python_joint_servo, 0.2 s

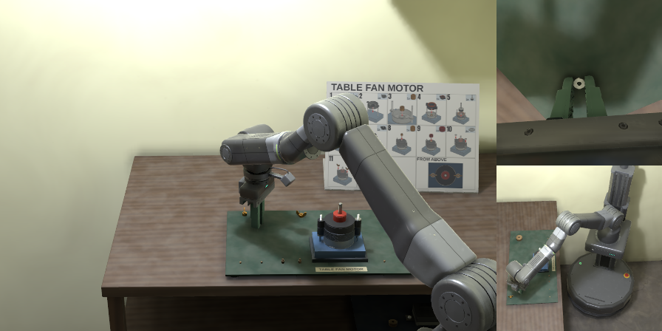R joints 30 65 47 0 68 -24, 624 -395 876, 0 0 -100, 9 100 0, 13. Torso joints 472. Camera 20 1298 1965, 31 -83 -46, -94 -35 0
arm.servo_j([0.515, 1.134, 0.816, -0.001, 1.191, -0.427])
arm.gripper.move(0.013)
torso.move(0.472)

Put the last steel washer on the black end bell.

arm.servo_j([0.515, 1.134, 0.818, -0.002, 1.194, -0.426])
arm.gripper.move(0.009)
